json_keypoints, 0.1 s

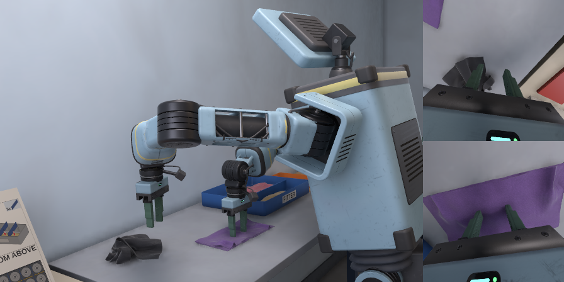R 389 53 14, -1 0 -100, 3 100 0, 51. L 451 380 134, 0 0 -100, -29 96 0, 45. Base. Camera -464 1267 534, 61 -78 -14, -79 -61 -5
{"right": {"points": [390.2, 53.0, 134.0, 388.5, 17.6, 13.9, 390.3, 88.8, 14.0]}, "left": {"points": [451.0, 380.5, 254.1, 442.1, 411.2, 134.0, 460.5, 349.4, 134.2]}, "base": [0.0, 0.0, 0.000]}

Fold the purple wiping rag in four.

{"right": {"points": [390.4, 53.0, 131.3, 388.5, 17.5, 11.3, 390.3, 88.7, 11.4]}, "left": {"points": [451.4, 380.7, 253.9, 442.4, 411.4, 133.8, 460.9, 349.6, 133.9]}, "base": [0.0, 0.1, 0.000]}
